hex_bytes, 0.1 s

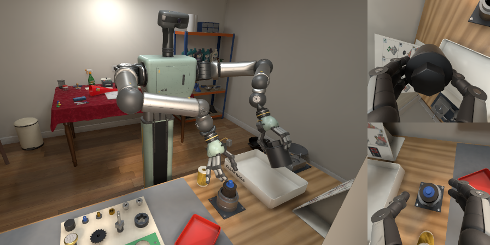R 212 538 684, 45 75 -48, -73 0 -68, 82, tips 0 -51 145, 23 49 147, 0 49 147, -23 103 129. L 433 458 768, 33 78 -54, -59 61 52, 84, tips 0 51 144, 23 -46 146, 0 -51 146, -23 -43 146. Base. Camera 710, 2 42 91, 100 -5 0

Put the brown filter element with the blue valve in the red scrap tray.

7E37F983C80080080060D8008398008007DD8038007DD803800800800800800800800800800743800800800800800800800800800800800800800800800
